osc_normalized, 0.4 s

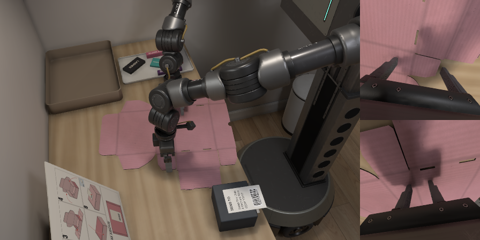R 552 -66 817, 4 34 -94, -99 12 0, 42. L 624 126 823, -1 -3 -100, 17 99 -3, 110. Camera 713 780 1770, -13 -64 -76, -97 24 -3

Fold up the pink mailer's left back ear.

[0.001, 0.003, 0.000, 0.000, 0.000, 0.000, 0.24, -0.006, -0.045, -0.039, 0.000, 0.000, 0.000, -1.00]
